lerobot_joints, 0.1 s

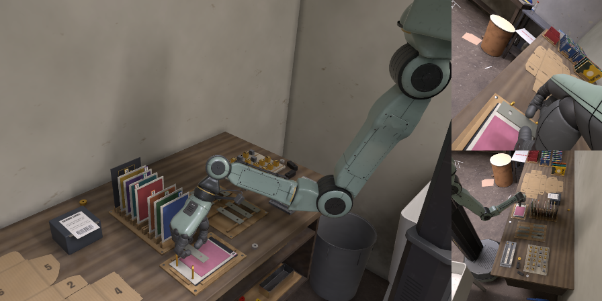R joints -48 15 92 29 -84 -51, 355 472 64, 0 0 -100, -21 98 0, 8, tips 23 36 129, 24 73 131, 8 53 81, -14 50 71. Torso joints 756. Base. Camera -426 928 899, 71 -51 -48, -57 -82 3
{"j1.pos": -48.2, "j2.pos": 14.8, "j3.pos": 92.0, "j4.pos": 29.0, "j5.pos": -83.8, "j6.pos": -51.0, "grip.pos": 7, "thumb_x.pos": 22.6, "thumb_y.pos": 36.2, "thumb_z.pos": 128.7, "index_x.pos": 24.3, "index_y.pos": 73.2, "index_z.pos": 130.9, "middle_x.pos": 8.0, "middle_y.pos": 52.5, "middle_z.pos": 80.7, "ring_x.pos": -13.7, "ring_y.pos": 50.2, "ring_z.pos": 71.4, "t1.pos": 756.4, "forward.pos": 0.0, "left.pos": 0.0, "turn_left.pos": 0.0}

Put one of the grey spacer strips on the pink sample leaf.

{"j1.pos": -49.9, "j2.pos": 16.3, "j3.pos": 90.6, "j4.pos": 26.6, "j5.pos": -84.4, "j6.pos": -49.4, "grip.pos": 0, "thumb_x.pos": 21.9, "thumb_y.pos": 38.8, "thumb_z.pos": 127.0, "index_x.pos": 24.9, "index_y.pos": 69.5, "index_z.pos": 129.2, "middle_x.pos": 8.0, "middle_y.pos": 52.5, "middle_z.pos": 80.6, "ring_x.pos": -13.7, "ring_y.pos": 50.4, "ring_z.pos": 71.1, "t1.pos": 756.4, "forward.pos": 0.0, "left.pos": 0.0, "turn_left.pos": 0.0}
